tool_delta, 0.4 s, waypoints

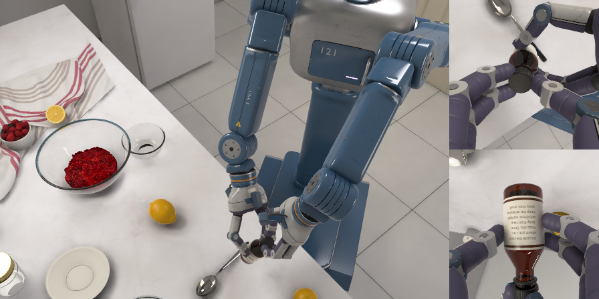R 65 887 464, 16 74 -65, 83 25 50, 33, tips 0 -26 145, 12 24 145, -12 25 146. L 93 827 448, -36 92 13, -7 -17 98, 13, tips 0 14 145, 12 -17 146, -12 -15 146. Camera 1887, 0 76 65, 100 0 0

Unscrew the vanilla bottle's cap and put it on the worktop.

R501500500500500499485t500526490i500481494m500479493 L499500499500500397487t500477489i500521491m500518493
